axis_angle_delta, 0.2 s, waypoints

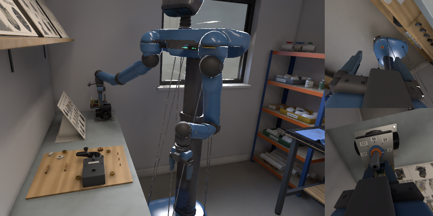R 65 -856 1033, 0 0 -100, 48 88 0, 33. L 299 234 939, 0 0 -100, 0 -100 0, 94. Base. Camera 1028 761 1541, -71 -64 -30, -68 73 4

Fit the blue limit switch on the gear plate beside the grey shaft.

right position: 0.0 0.0 -1.1; gripper: 0.0
left position: 0.0 0.0 0.0
base: 0.0 0.0 0.0
